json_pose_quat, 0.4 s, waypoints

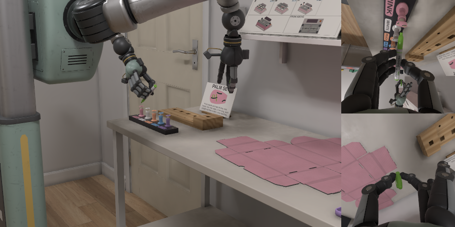R 574 -211 182, 6 9 -99, 49 86 10, 5, tips 0 -12 144, 23 89 140, 0 10 145, -23 78 145. L 457 147 126, 12 -65 -75, 98 18 0, 6, tips 0 13 144, 23 -11 146, 0 -11 146, -23 -11 146. Base. Camera -445 -1340 448, 55 80 -23, 83 -56 -1
{"right": {"position": [0.574, -0.211, 0.182], "rotation": [0.016, 0.256, 0.965, 0.049], "gripper": 0.005, "thumb": [0.000, -0.012, 0.144], "index": [0.023, 0.089, 0.140], "middle": [0.000, 0.010, 0.145], "ring": [-0.023, 0.078, 0.145]}, "left": {"position": [0.457, 0.147, 0.126], "rotation": [0.275, 0.598, 0.718, -0.227], "gripper": 0.006, "thumb": [0.000, 0.013, 0.144], "index": [0.023, -0.011, 0.146], "middle": [0.000, -0.011, 0.146], "ring": [-0.023, -0.011, 0.146]}, "base": [0.000, 0.000, 0.000]}

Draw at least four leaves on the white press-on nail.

{"right": {"gripper": 0.000, "thumb": [0.000, 0.018, 0.125], "index": [0.023, 0.090, 0.139], "middle": [0.000, -0.035, 0.109]}, "left": {"position": [0.457, 0.115, 0.127], "gripper": 0.000, "thumb": [0.000, -0.017, 0.127], "index": [0.023, 0.008, 0.136], "middle": [0.000, 0.009, 0.136], "ring": [-0.023, 0.010, 0.135]}}
